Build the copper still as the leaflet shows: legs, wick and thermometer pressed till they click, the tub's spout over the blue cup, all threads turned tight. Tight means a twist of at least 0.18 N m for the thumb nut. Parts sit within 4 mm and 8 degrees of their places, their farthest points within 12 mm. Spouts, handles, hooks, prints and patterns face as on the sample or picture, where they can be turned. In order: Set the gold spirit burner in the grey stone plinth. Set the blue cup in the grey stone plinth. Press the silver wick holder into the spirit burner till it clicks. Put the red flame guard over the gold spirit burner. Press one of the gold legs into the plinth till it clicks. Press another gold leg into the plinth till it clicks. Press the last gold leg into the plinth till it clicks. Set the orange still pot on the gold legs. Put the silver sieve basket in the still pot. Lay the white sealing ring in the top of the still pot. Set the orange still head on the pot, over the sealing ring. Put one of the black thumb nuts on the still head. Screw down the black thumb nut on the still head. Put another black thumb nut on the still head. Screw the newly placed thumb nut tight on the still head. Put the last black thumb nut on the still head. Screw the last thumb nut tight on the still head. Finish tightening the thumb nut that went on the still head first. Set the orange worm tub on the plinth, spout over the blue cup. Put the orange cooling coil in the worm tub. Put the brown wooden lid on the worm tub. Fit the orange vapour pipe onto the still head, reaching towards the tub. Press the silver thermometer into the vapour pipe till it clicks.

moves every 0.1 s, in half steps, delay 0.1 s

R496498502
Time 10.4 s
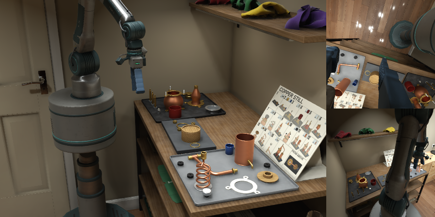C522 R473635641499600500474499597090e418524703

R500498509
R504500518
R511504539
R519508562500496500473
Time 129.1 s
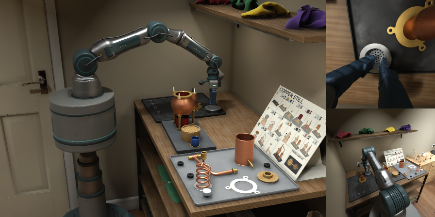C522 R573702770500600499502501600015e493588749

hold
hold
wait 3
R501506497
R502516495
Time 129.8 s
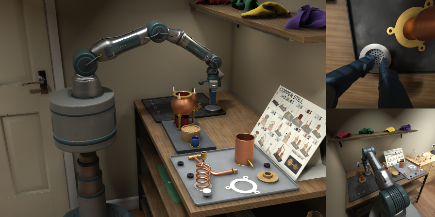C522 R573702770500600499502501600015e493589749

R502528495
R499532498
R498528501
R497518503501500497500
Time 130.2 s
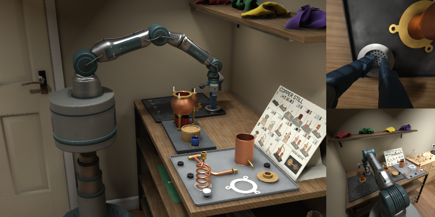C522 R574708770500600499502501600015e495593749

R498506501
R498498501502500499512
hold
R497498499
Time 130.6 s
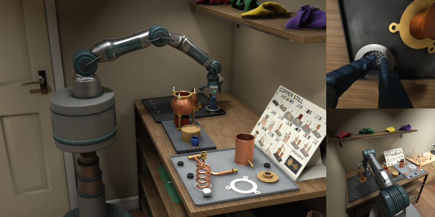C522 R574710770500600500502500600016e495594749

hold
hold
hold
R497490499
R497480499
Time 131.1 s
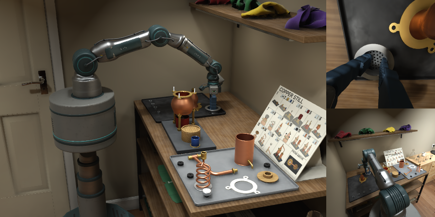C522 R574709770500600500502500600024e495594749

R497464499
R494450496
R489430490
R485412481500498500500
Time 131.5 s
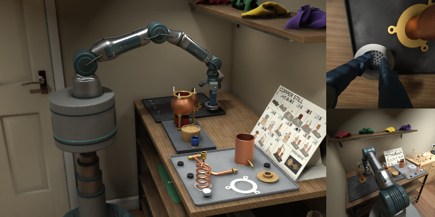C522 R573700769500600500502500600024e493586748

R475404470498494501500
R467404460498492501500
R459406453500492500500
R456410446500492500500
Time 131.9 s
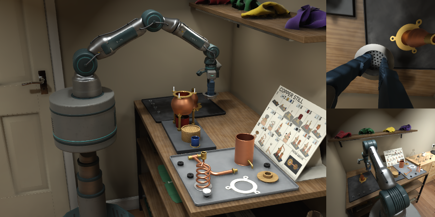C522 R567681762501600500497500600024e485569743

R451416441498492501500
R448422438499492503500
R444428435499492503500
R443430432501492502500
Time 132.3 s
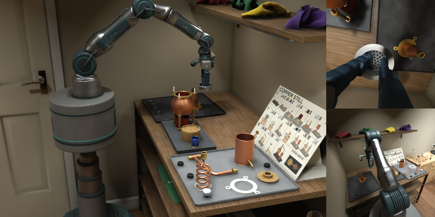C522 R557665749501600500491500600024e474553735

R442434430500492500500
R441436428498492501500
R440440426498492501500
R439446424499492503500
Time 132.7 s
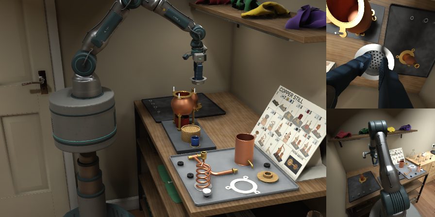C522 R545652735501600500485500599024e461540727

R437456423499492503500
R437470423498492501500
R443494433
R455518448498498501500
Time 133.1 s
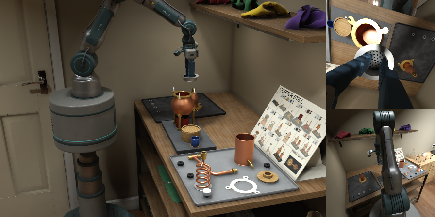C522 R534646721501600501480500598024e452534722

R473540469499498503500
R486548484
R493540494
R496524500
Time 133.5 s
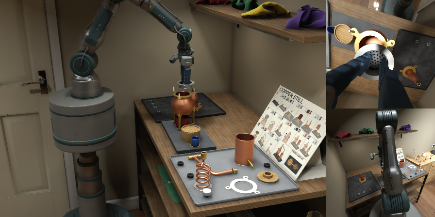C522 R530654715500600501479499598024e451534719

R496508502
R498500501
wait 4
R497496503
hold
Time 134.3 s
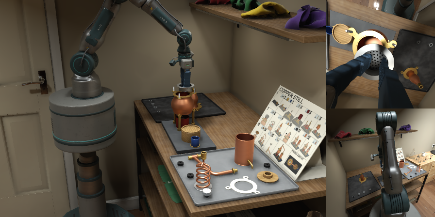C522 R529657714500600500479500598024e453535719

hold
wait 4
R496498500
R495498498
R494500496
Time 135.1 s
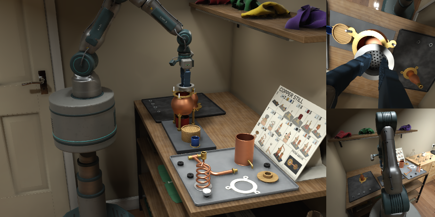C522 R529657715500600500479500598024e453535719

R492500493
R491500491
R491500491
R491500491
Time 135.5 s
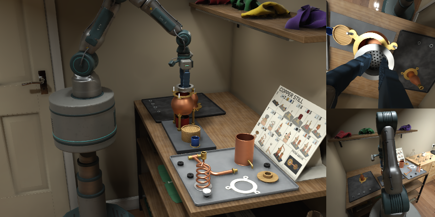C522 R528657713500600500479500598024e453534719

R491500491
R491500491
R491502491
R492500493
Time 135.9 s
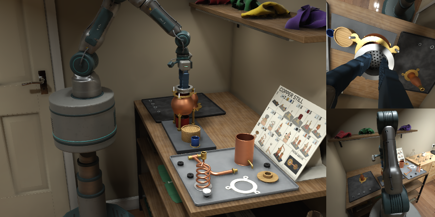C522 R527658711500600500479500598024e452534718

R492500493
R491500491
R492504493
R494506496
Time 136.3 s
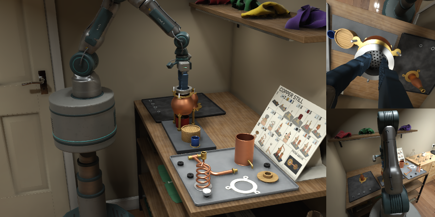C522 R526659709500600500479500598024e452534717

R496508500
R496510502
R496510502
R498508501
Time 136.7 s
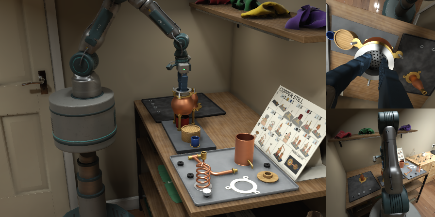C522 R525661708500600500479500598024e453535717

R498508501
R498510501
R496510502
R496508502
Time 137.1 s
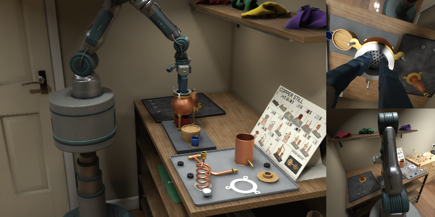C522 R526663708500600500479500598024e454536716

R498508501
R498508501
R498508501
R496498502
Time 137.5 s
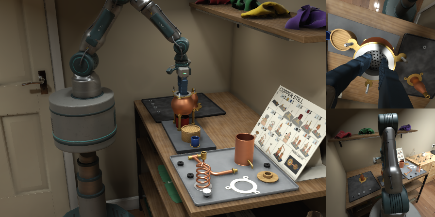C522 R526666708500600500479500598024e456536716

hold
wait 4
R498498501500500500490
R498498501500500500490
hold
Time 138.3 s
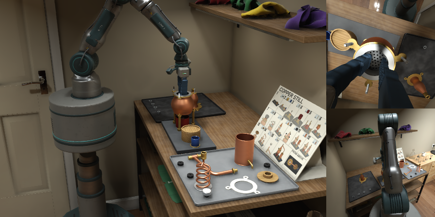C522 R526666708500600500479500598017e456536716

hold
R496496502
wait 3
R498492501
R499484498
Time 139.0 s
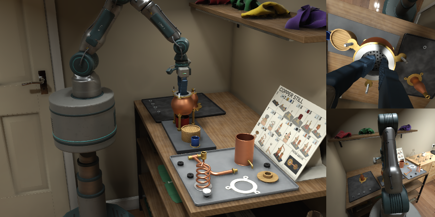C522 R525665708500600500479500598014e455536716

R498472496
R498464496
R504460489
R513460476500504500522
